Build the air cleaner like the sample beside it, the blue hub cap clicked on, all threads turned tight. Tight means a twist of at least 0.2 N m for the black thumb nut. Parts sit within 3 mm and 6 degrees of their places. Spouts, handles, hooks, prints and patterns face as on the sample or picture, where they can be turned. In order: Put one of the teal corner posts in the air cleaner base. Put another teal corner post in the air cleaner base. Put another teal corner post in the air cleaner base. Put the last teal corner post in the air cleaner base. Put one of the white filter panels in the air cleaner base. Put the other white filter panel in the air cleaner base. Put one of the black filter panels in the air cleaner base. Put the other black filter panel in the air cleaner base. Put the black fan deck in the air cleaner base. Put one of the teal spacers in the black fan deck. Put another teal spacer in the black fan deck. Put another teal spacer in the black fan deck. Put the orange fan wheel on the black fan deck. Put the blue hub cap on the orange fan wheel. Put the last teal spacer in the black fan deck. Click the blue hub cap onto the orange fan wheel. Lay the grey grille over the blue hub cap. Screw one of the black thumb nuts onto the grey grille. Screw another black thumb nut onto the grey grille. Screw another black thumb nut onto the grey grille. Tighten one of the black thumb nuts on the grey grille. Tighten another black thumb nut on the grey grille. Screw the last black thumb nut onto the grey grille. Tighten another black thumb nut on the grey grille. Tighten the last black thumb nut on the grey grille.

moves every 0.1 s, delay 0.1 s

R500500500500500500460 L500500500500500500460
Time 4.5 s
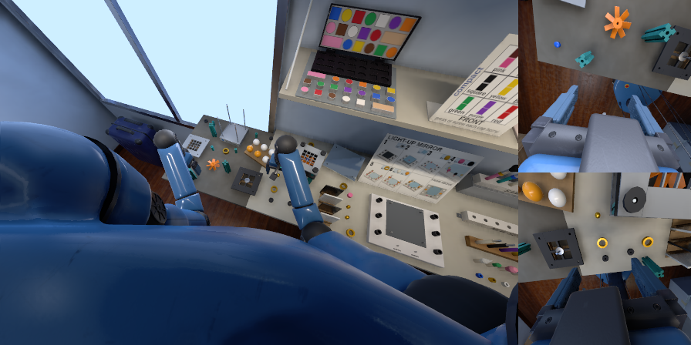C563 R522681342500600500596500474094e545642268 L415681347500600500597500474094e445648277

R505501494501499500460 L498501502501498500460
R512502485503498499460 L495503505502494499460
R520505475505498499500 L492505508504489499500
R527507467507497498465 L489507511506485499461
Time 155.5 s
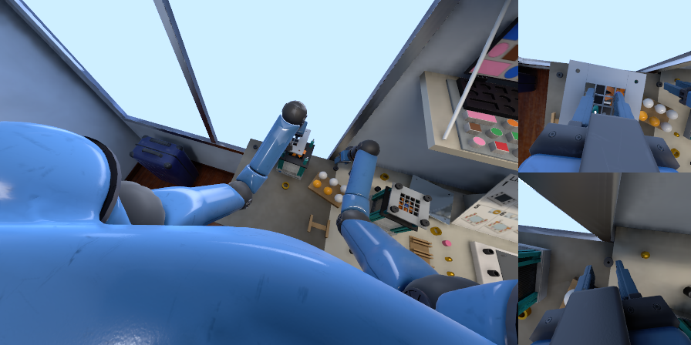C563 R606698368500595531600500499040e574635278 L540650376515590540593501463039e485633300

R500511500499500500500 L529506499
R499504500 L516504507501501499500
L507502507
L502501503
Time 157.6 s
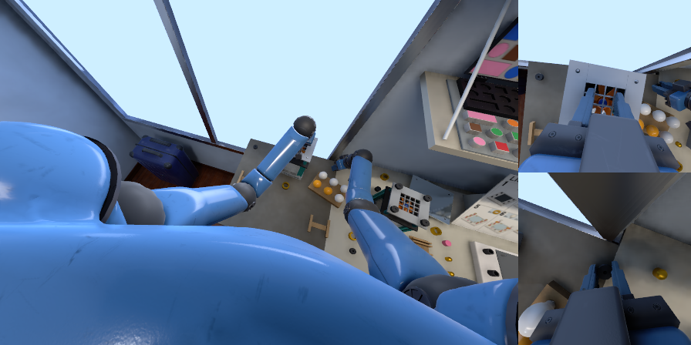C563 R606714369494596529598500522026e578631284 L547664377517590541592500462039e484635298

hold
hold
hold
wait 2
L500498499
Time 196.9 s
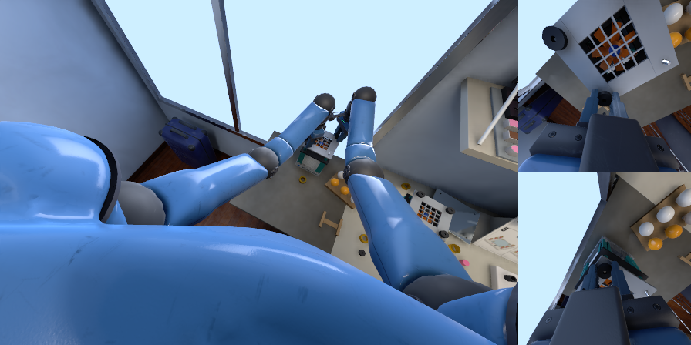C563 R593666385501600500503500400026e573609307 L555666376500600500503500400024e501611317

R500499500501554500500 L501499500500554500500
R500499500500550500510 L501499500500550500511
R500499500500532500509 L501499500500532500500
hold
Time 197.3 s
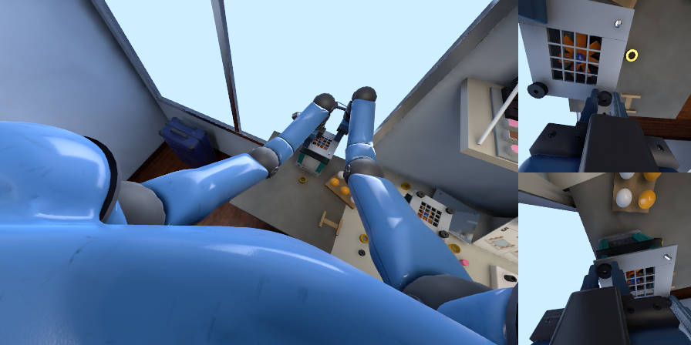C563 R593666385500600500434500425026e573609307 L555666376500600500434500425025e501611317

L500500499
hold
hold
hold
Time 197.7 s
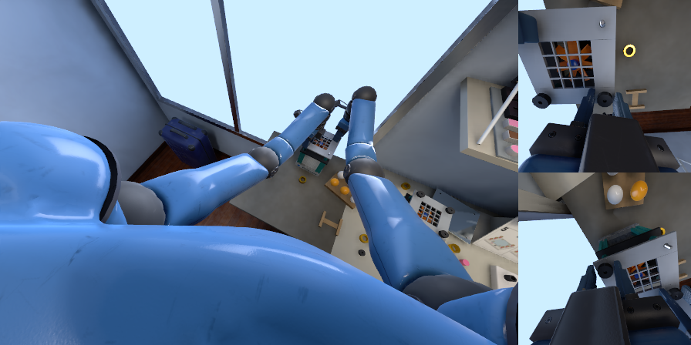C563 R593666385500600500431500428035e573609307 L555666376500600500431500428035e501611317

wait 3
L499500500
hold
hold
L500499500
hold
R500500500500497500500 L500499500500497500500
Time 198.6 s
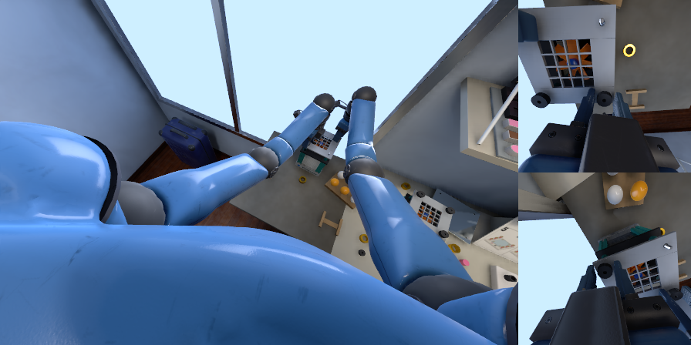C563 R593666385500600500431500428035e573609307 L555666376500600500431500428035e501611317

R500500500500478500500 L500500500500478500500
R500499499500457500500 L500500500500457500500
R499499499500447500500 L500499499500447500500
R499500500500446500500 L499499499500446500500
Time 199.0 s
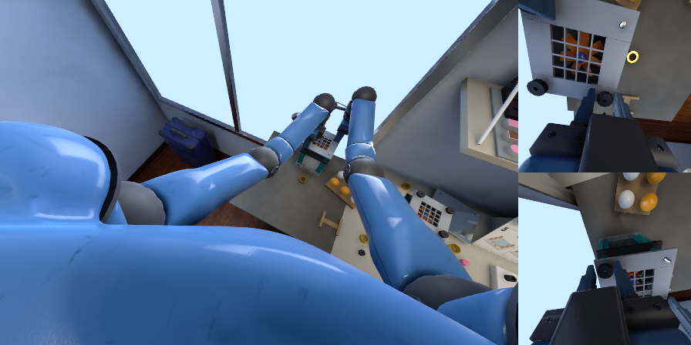C563 R593666385500600500468500405035e573609307 L555666376500600500468500405035e501611317

R500499500500446500500 L499500499500446500500
R500499500500446500500 L500500500500446500500
R500500500500446500500 L500500500500446500500
R500500500500446500500 L500499500500446500500
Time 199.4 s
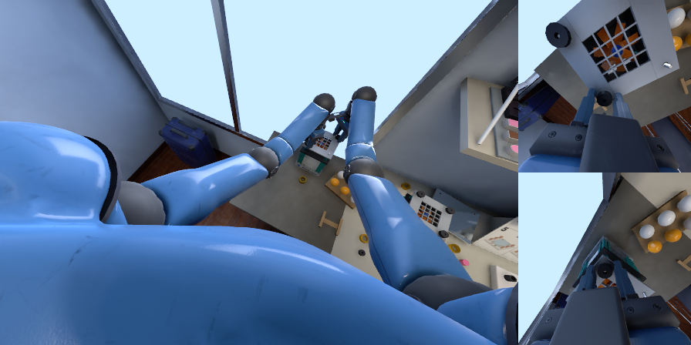C563 R593666385500600500548500412035e573609307 L555666376500600500548500412035e501611317

R500499499500446500500 L500500500500446500500
R500499499500446500500 L500500500500445500500
R500500500500446500500 L500499499500446500500
R500500500500446499500 L500499499500446500500
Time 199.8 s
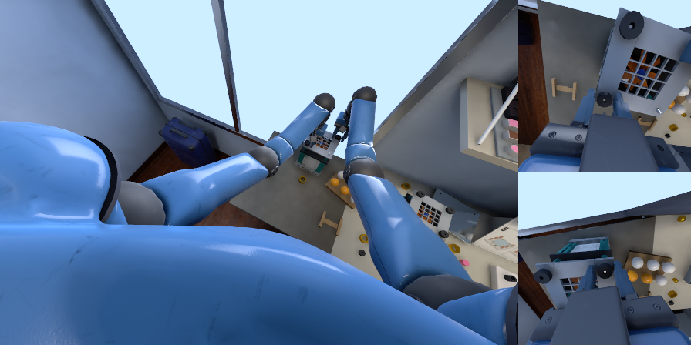C563 R593666385500600500597500475035e573609307 L555666376500600500597500476035e501610317

R500499500500446499500 L500500500500446500500
R499499499500446500500 L499500500501446500500
R499499500500446500500 L500499500501446500500
R500500500500446500500 L500500499500446500500
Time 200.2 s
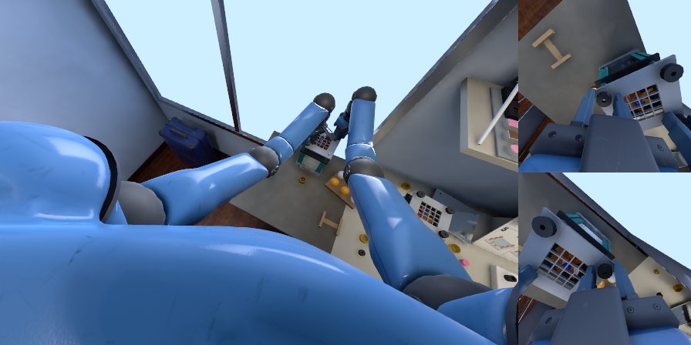C563 R593666385500600500584500554035e573610307 L555666376500600500584500554035e501611317

R500500500500446500500 L500499500500446500500
R500500499500446500500 L500500500500446500500
R500499499500446499500 L500500500500446500500
R500499500500449499500 L500500499500450500500
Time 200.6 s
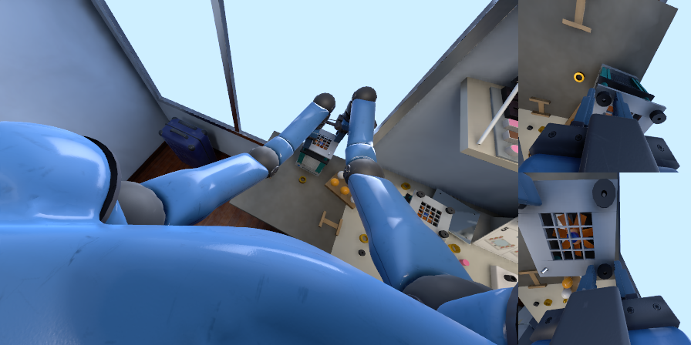C563 R593666385500600500518500598035e573610307 L555666376500600500517500599035e501610317

R500500500500468500500 L499499499501469500500
L499499500501489500500
L500500500500498500500
R499499500500500500484 L500499500500500500483
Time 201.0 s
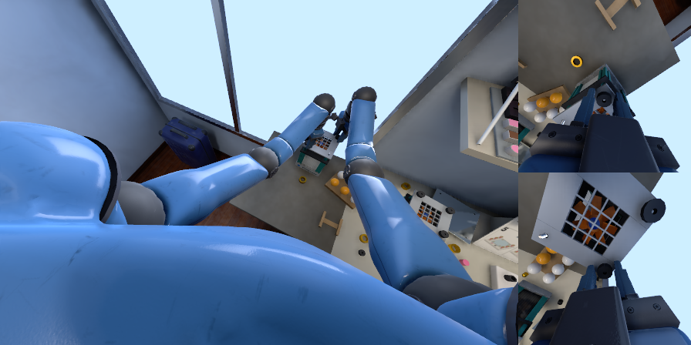C563 R593666385500600500479500598035e573609307 L555666376500600500479500598035e501611317

hold
L500500500
hold
hold
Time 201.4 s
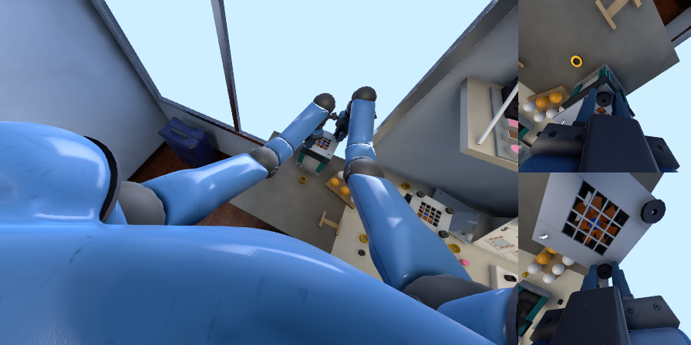C563 R593666385500600500479500598025e573609307 L555666376500600500479500598025e501611317

hold
R500500500500500500493
R500500500500500500504 L500500500500500500504
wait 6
R500500500500523500500 L500500500500523500500
R500500500500546500500 L500500500500546500500
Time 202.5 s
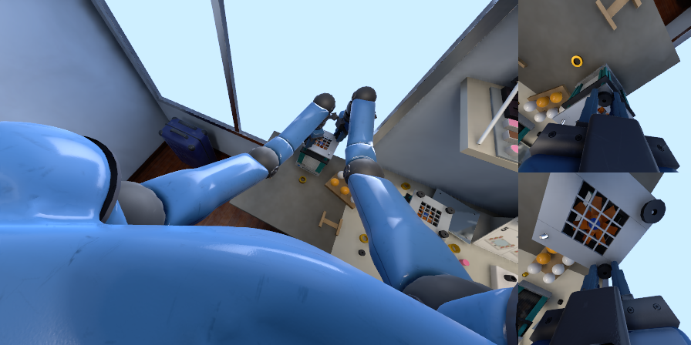C563 R593666385500600500493500600025e573609307 L555666376500600500493500600025e501611317

R500500500500553500500 L500500500500553500500
R500500500500554500500 L500500500500554500500
R500500500500554500500 L500500500500554500500
R500500499500554500500 L500500500500554500500
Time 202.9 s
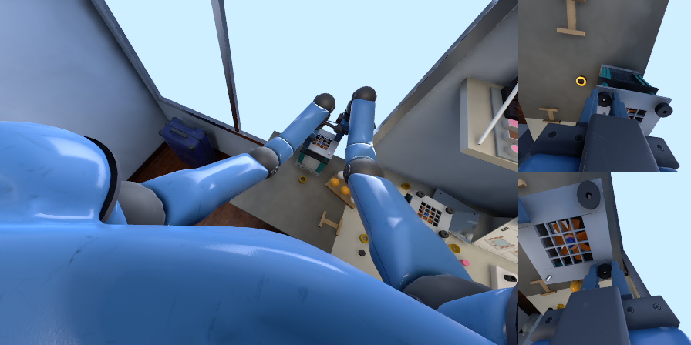C563 R593666385500600500568500573025e573609307 L555666376500600500568500574025e501611317

R500500499501554500500 L500500500500554500500
R500500499500554500500 L500500500500554500500
R500500499500554500500 L500500500499554500500
R499500499500555500500 L500500500499554500500
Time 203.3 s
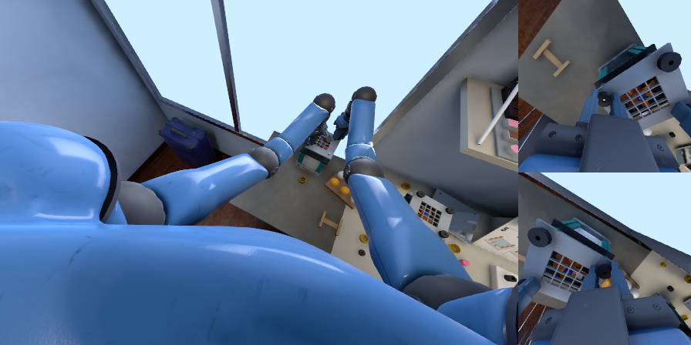C563 R593666385500600501600500500025e573609307 L555666376500600500600500500025e501611317

R499500499500554501500 L499500500500554500500
R499500499500554501500 L499500500500555500500
R499500499500554501500 L499500500500554500500
R499500499500554500500 L499500500500554500500
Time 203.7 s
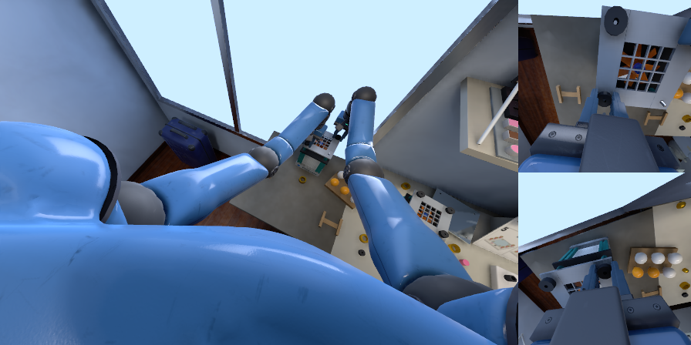C563 R593666385500600500568500427025e573609307 L555666376500600500568500427025e501611317

R499500499500554500500 L499500500500554500500
R499500499500554501500 L499500500500554500500
R499500499500554501500 L499500500500554500500
R499500500500554500500 L499500500500554500500
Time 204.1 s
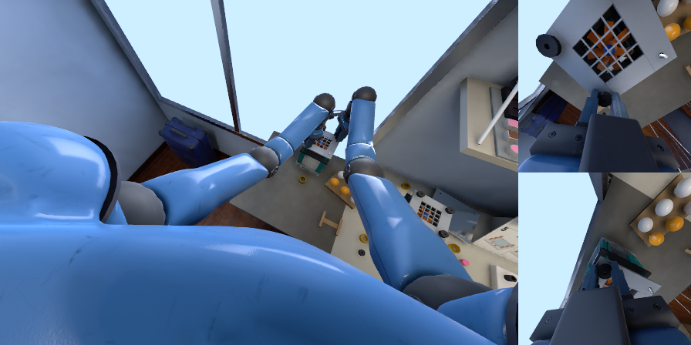C563 R593666385500600500492500400025e573609307 L555666376500600500492500400025e501611317

R499500500500554500500 L499500500500554500500
R499500500500550500510 L499500500500550500510
R499500500500531500500 L499500500500531500500
R499500500501511500500 L499500500500511500500
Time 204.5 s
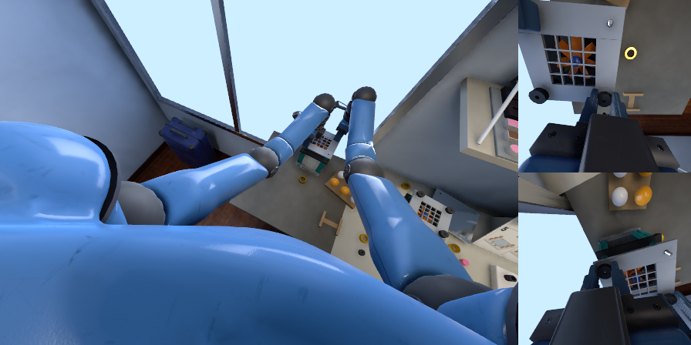C563 R593666385500600500432500427025e573609307 L555666376500600500432500427027e501611317

hold
R499499500500500500500 L500499500
L500499500500500500500
hold
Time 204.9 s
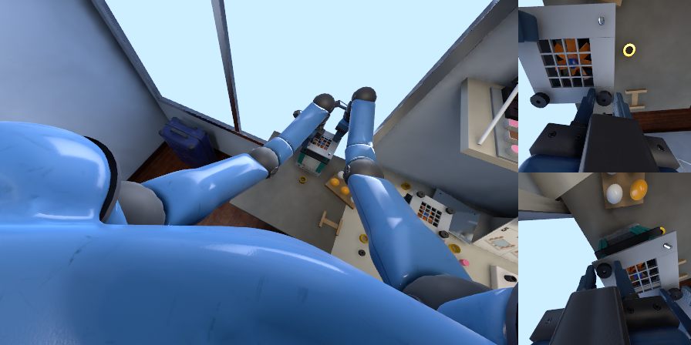C563 R593666385500600500430500428035e573610307 L555666376500600500431500428035e501611317

hold
hold
R500500500500477500500 L500499500500477500500
R500500500500454500500 L500499500500454500500
R500499500500447500500 L500500499500447500500
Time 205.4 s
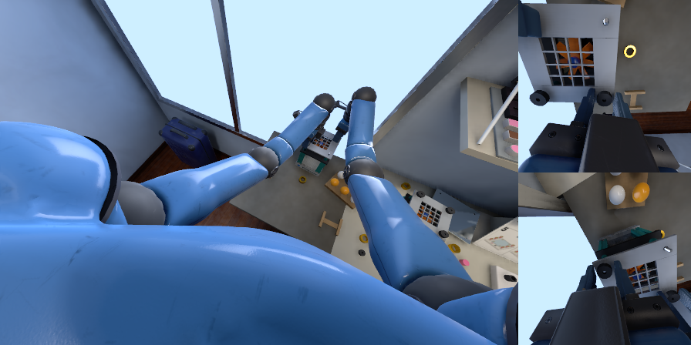C563 R593666385500600500450500414035e573609307 L555666376500600500450500414035e501611317

R500499500500446500500 L500500499500446500500
R500499499500446500500 L500500499500446500500
R500500499500446500500 L500499500500446500500
R500500500500446499500 L500500500500446500500
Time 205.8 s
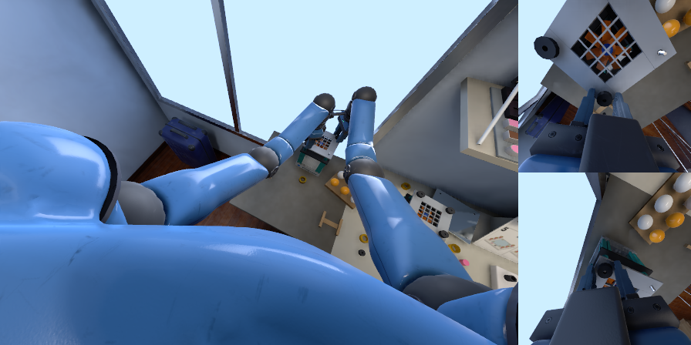C563 R593666385500600500528500404035e573609307 L555666376500600500529500404035e501611317

R500500500500446499500 L500500500500446500500
R500500500500446500500 L500500499500446500500
R500499500500446500500 L500499499501445500500
R500499500500446500500 L500499500500446500500
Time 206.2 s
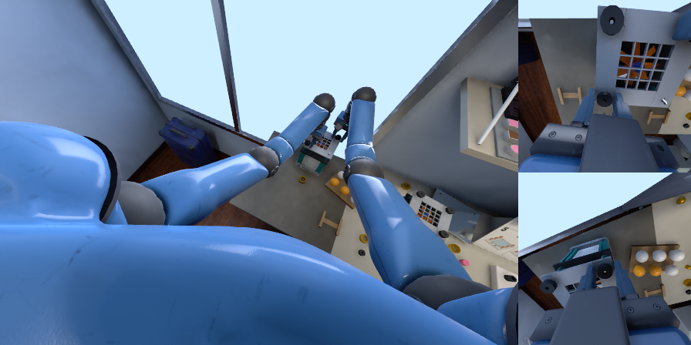C563 R593666385500600500590500456035e573609307 L555666376500600500590500456035e501611317

R500500499500446500500 L500500500500446500500
R500499500500446500500 L500500500500446500500
R500499500500446499500 L500500499500446500500
R500499500500446499500 L500499500500446500500
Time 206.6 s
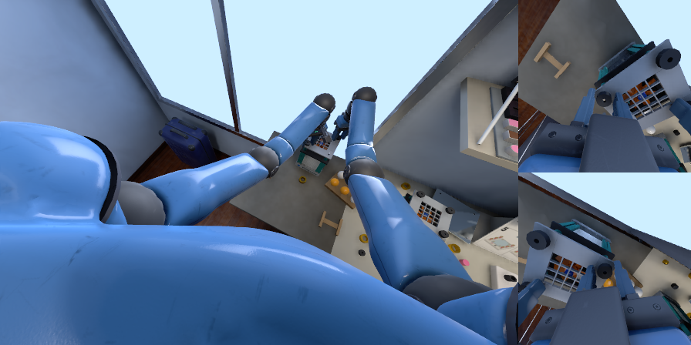C563 R593666385500600501593500536035e573609307 L555666376500600500593500536035e501611317

R500500499500446500500 L500499500501446500500
R500500499500446500500 L499500500501446500500
R500500499500446500500 L500500499500446500500
R500500500500446500500 L500499500500446500500
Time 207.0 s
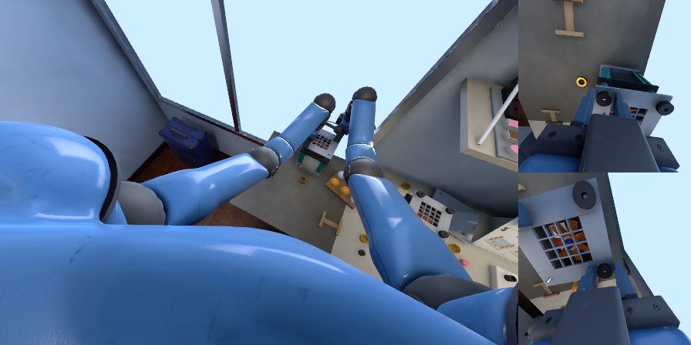C563 R593666385500600501537500593035e573610307 L555666376500600500537500593035e501611317

R500499500500449499500 L500499500500450500500
R500499500500469499500 L499500500500469500500
R499500500500489500500 L500500500500489500500
hold
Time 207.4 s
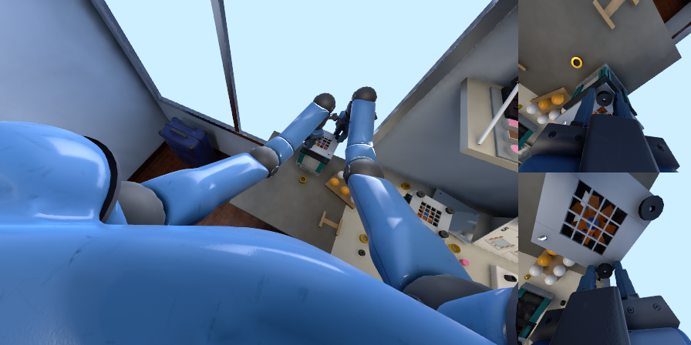C563 R593666385500600500480500598035e573609307 L555666376500600500479500598035e501610317

R500499500500500500483 L500499499500500500483
hold
hold
hold
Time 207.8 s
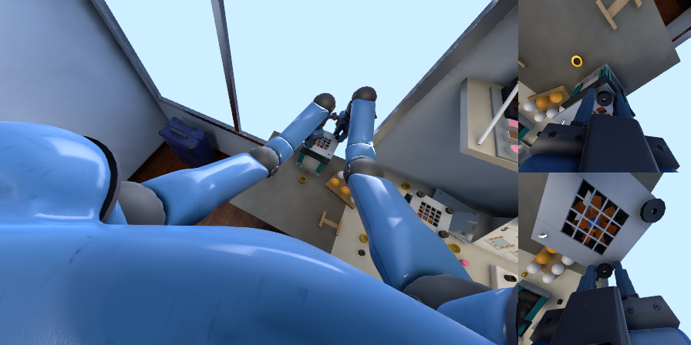C563 R593666385500600500479500598035e573609307 L555666376500600500479500598030e501610317

hold
hold
hold
hold
hold
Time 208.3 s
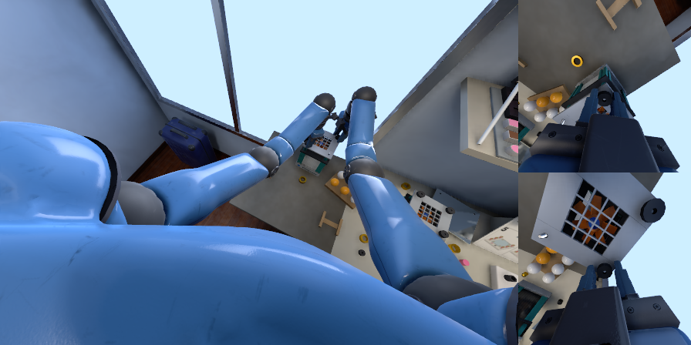C563 R593666385500600500479500598024e573609307 L555666376500600500479500598026e501610317

hold
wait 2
R500500500500523500500 L500500500500523500500
R500500500500546500500 L500500500500546500500
R500500500500553500500 L500500500500553500500
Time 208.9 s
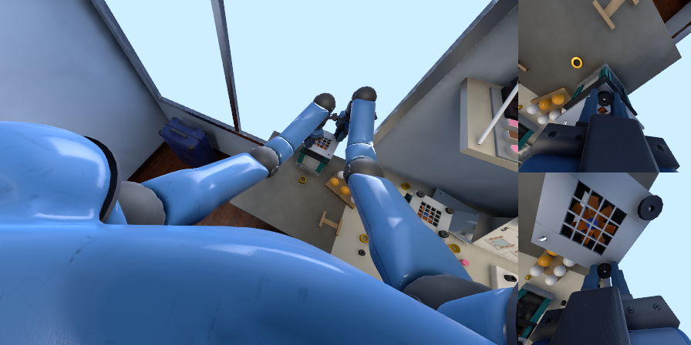C563 R593666385500600500503500600024e573609307 L555666376500600500503500600026e501610317

R500500500500554500500 L500500500500554500500
R500500500501554500500 L500500500500554500500
R500500500501554500500 L500500500500554500500
R500500500500554500500 L500500500500554500500
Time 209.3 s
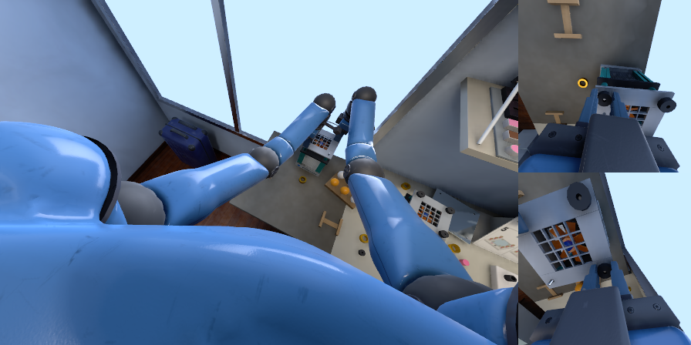C563 R593666385500600500568500573024e573609307 L555666376500600500568500574026e501611317

R500500500500554500500 L500501500499554500500
R500500500501554500500 L500501500499554500500
R500500500501554500500 L500501500500554500500
R500500500500555500500 L500501500500555500500
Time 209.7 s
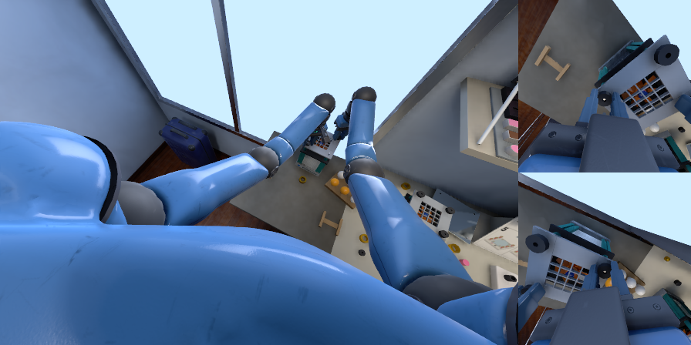C563 R593666385500600500600500490024e573609307 L555666376500600500600500490026e501611317

R500500500500555501500 L500501500500555500500
R500500500500554501500 L500500500500554500500
R500500500500554500500 L500500500500553500500
R500500500501554500500 L500500500500554500500
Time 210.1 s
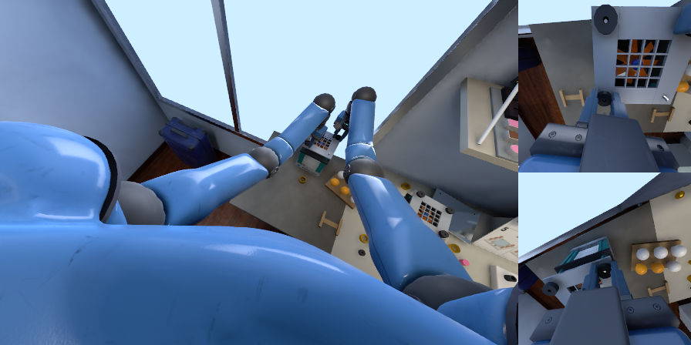C563 R593666385500600500560500420024e573609307 L555666376500600500560500420026e501611317

R500500500501554500500 L500500500500555500500
R500500500501554500500 L500500500500554500500
R500500500501554501500 L500500500500554500500
R500500500501554500500 L500500500500554500500
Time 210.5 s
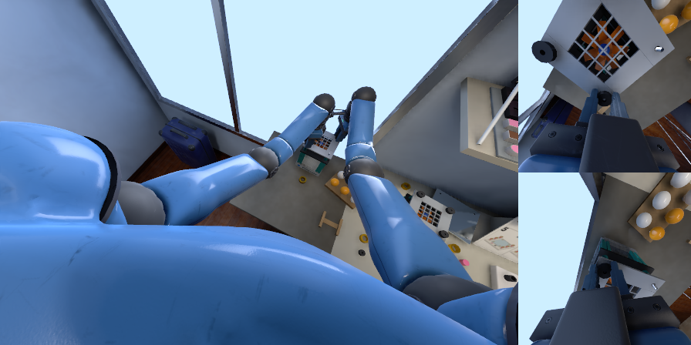C563 R593666385500600500482500402024e573609307 L555666376500600500482500402026e501611317

R500500500500550500511 L500500500500550501510
R500500500500531500500 L500500500500531501509
R500500500501511500500 L500500500500511500500
hold
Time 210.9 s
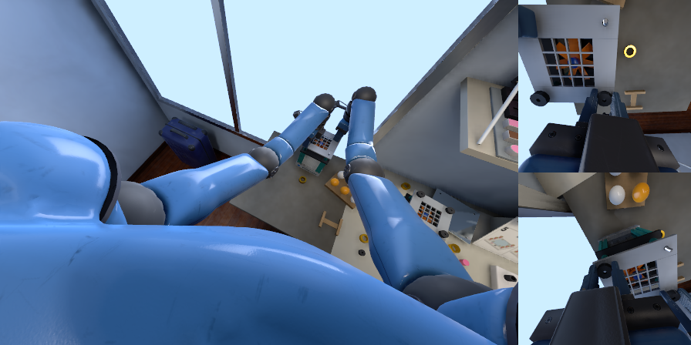C563 R593666385500600500431500428035e573609307 L555666376500600500431500428026e501611317

R500500500500500500500
hold
R500499500
hold
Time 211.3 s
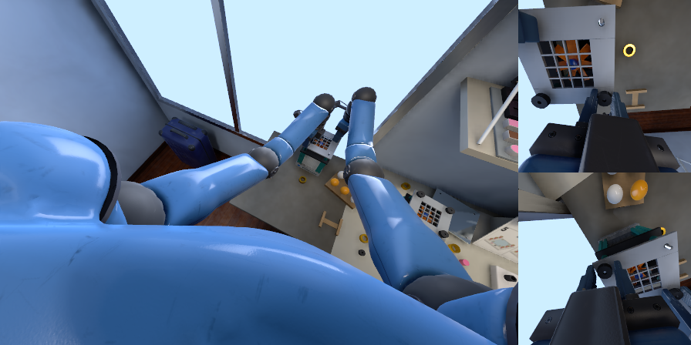C563 R593666385500600501430500428035e573609307 L555666376500600500431500428026e501611317

hold
hold
hold
hold
R500500499500477500500 L500500499500477500500
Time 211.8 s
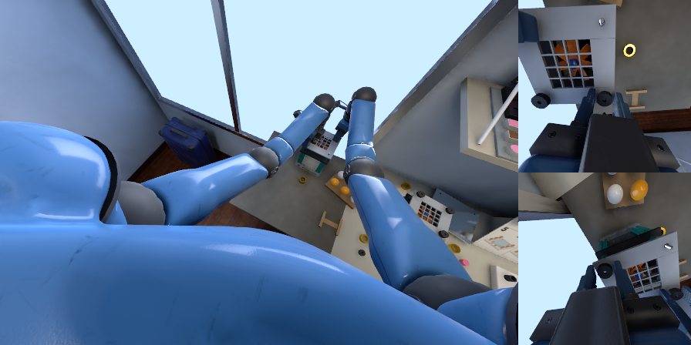C563 R593666385500600501430500428035e573609307 L555666376500600500431500428035e501611317

R500500500500454500500 L500500500500454500500
R500499500500447500500 L500500500500447500500
R500499500500447500500 L500499500500447500500
R500500499500446499500 L500500499500446500500
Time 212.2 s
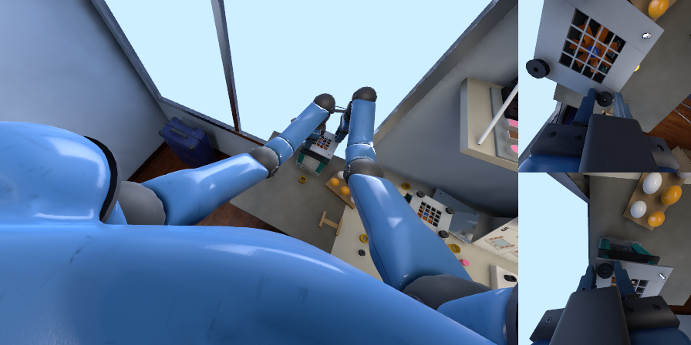C563 R593666385500600500498500400035e573609307 L555666376500600500498500400035e501611317

R500500499500446499500 L500500499500446500500
R499499500500446500500 L499500500500446500500
R499499500500446500500 L499499500500446500500
R500500500500446500500 L500499500500446500500
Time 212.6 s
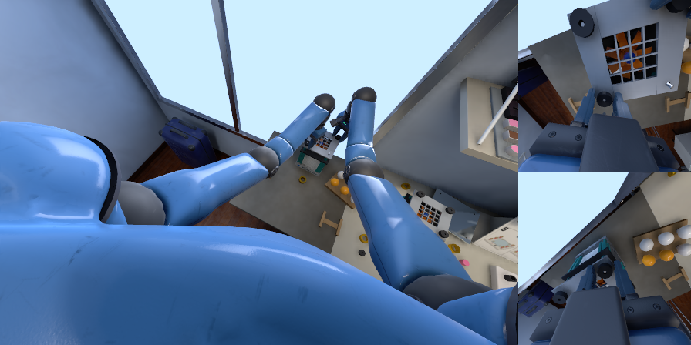C563 R593666385500600501572501431035e573610307 L555666376500600500572500431035e501611317

R500500500500446500500 L500500500500446500500
R500499500500446499500 L500500500500446500500
R500499500500446499500 L500500500501446500500
R500500499500446500500 L500499499501446500500
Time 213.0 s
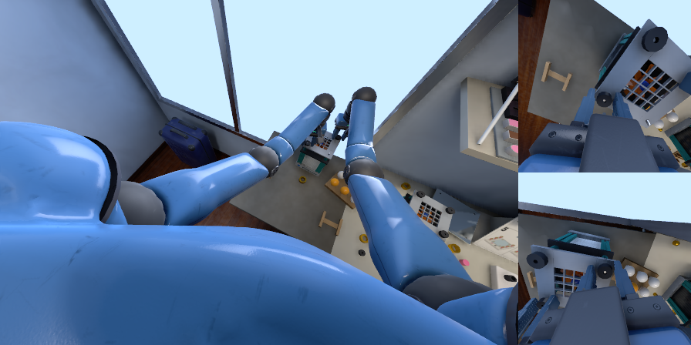C563 R593666385500600501600500505035e573610307 L555666376500600500600500506035e501610317

R500500499500446500500 L500499499500446500500
R500500500500445499500 L500500500500445500500
R500499500500446499500 L500500500500446500500
R500499500500446500500 L499500500500446500500
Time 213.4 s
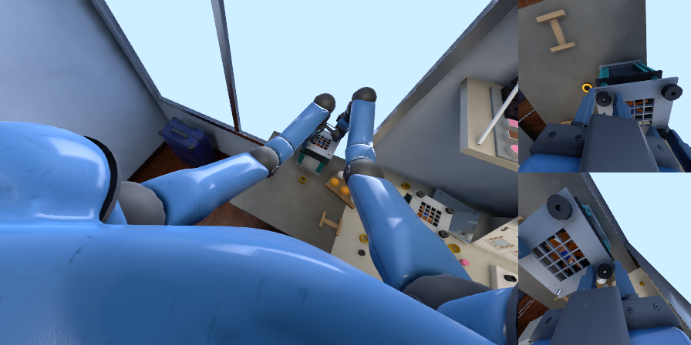C563 R593666385500600501564499577035e573610307 L555666376499600500563501577035e501610317

R499500500500446500500 L499499500501446500500
R500500500500446499500 L500499500501446500500
R500499499500450499500 L500500499500450500500
R500499499500469500500 L500500499500469500500
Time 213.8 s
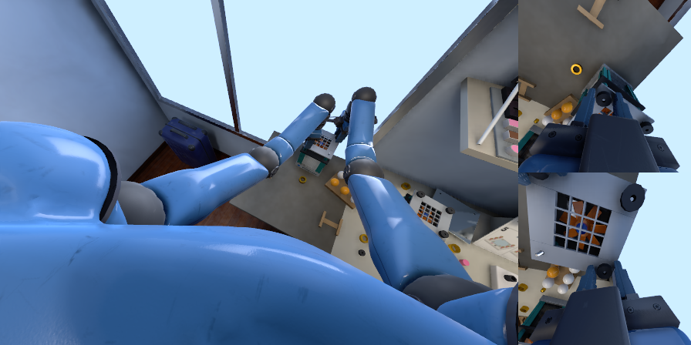C563 R593666385500600501489499599035e573610307 L555666376500600500489500599035e501610317

R500500500500489500500 L500500500500489500500
R500500500
R499499500500500500483 L500499500500500500484
hold
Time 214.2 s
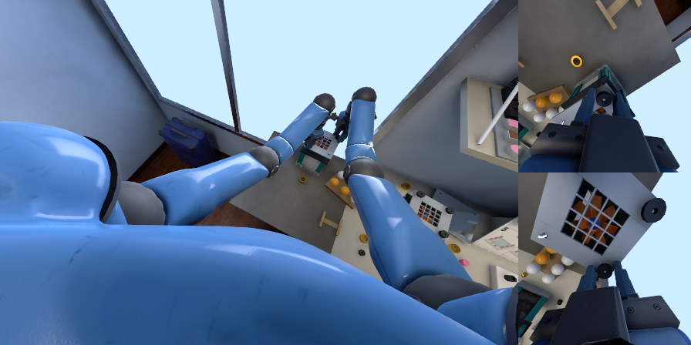C563 R593666385500600501479500598035e573610307 L555666376499600500479500598035e501610317

hold
hold
hold
R500500500
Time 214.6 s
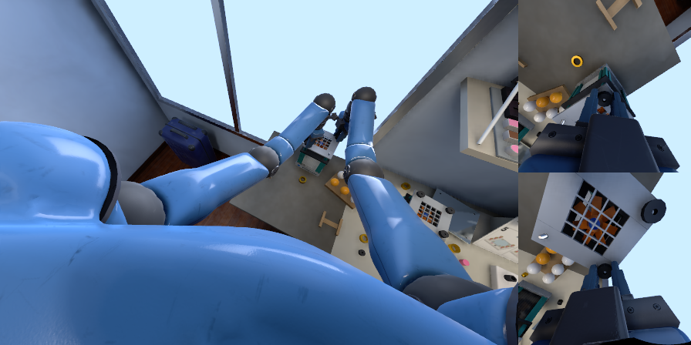C563 R593666385500600500479500598025e573610307 L555666376499600500479500598026e501610317

L500500500501500500493
hold
R500500500500500500504
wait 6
R500500500500523500500 L500500500500523500500
R500500500500546500500 L500500500500546500500
R500500500500554500500 L500500500500554500500
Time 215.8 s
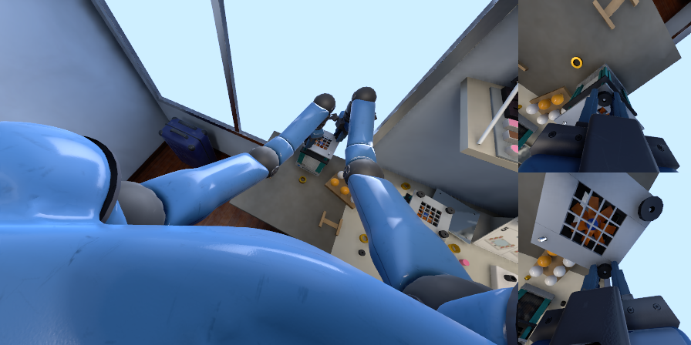C563 R593666385500600501503499600025e573610307 L555666376499600500502500600026e501610317

R500500500500554500500 L500500500500554500500
R500500500500554500500 L500500500500554500500
R500500500500554501500 L500500500499554500500
R500500500500554501500 L500500500499554500500
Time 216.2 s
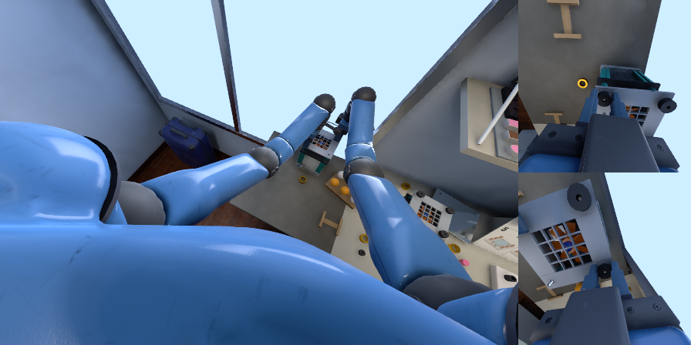C563 R593666385500600500575500566025e573609307 L555666376500600500575500566026e501611317

R500500499500554500500 L500500500500554500500
R500500499500554500500 L500500500500554500500
R500500499500554500500 L500500500500554500500
R500500500500554500500 L500500500500554500500
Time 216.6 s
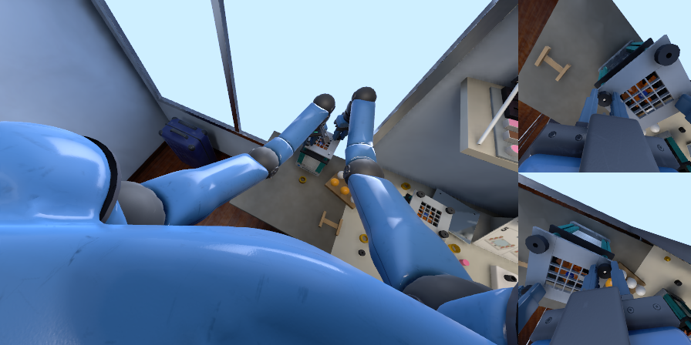C563 R593666385500600500599500490025e573609307 L555666376500600500600500490026e501611317

R500500500500554500500 L500500500500554500500
R500500500500554500500 L500500500500554500500
R500500500500554500500 L500500500500554500500
R500500500501554500500 L500500500500554500500
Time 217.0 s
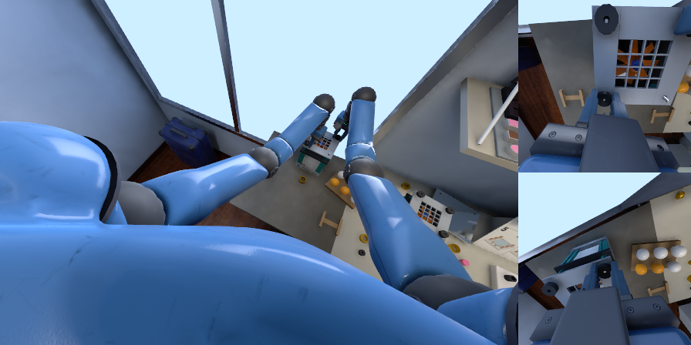C563 R593666385500600500560500420024e573609307 L555666376500600500561500420026e501611317

R500500500501554500500 L500500500500554500500
R500500500500554501500 L500500500500555501500
R500500500501554501500 L500500500500554501500
R500500500501555500500 L500500500500554500500
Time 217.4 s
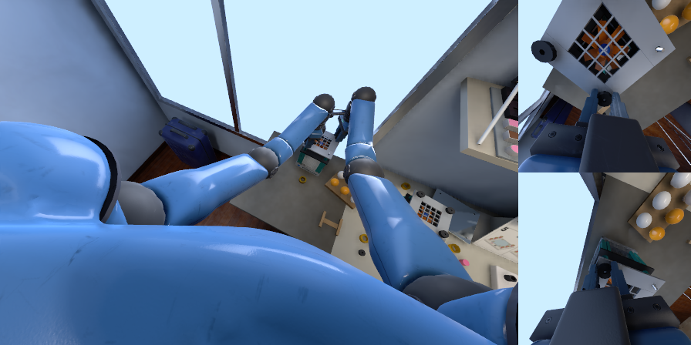C563 R593666385500600500482500402024e573609307 L555666376500600500482500402026e501611317

R500500500500551500511 L500500500500551500510
R500500500500531500500 L500500500500532500509
R500500500500511500500
hold
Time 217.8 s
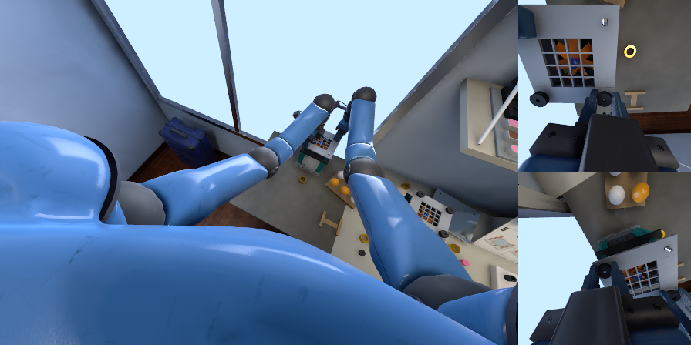C563 R593666385500600500431500428034e573609307 L555667376500600500431500428036e501611317

L500499500
hold
hold
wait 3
R500500500500479500500 L500500500500480500500
